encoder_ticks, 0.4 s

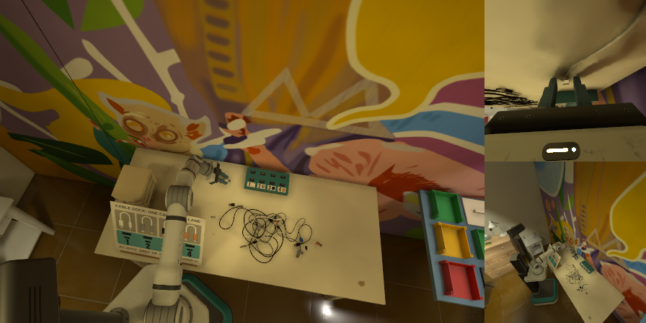R joints -36 74 61 -54 61 126, 702 265 756, 39 -59 -71, 83 55 0, 27. Torso joints 511. Base. Camera 173 -166 2194, 41 26 -87, 62 -78 6
1643,2895,2743,1435,2739,3486,27,511,0,0,2048

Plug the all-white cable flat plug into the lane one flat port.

1641,2893,2748,1434,2739,3490,0,511,0,0,2048
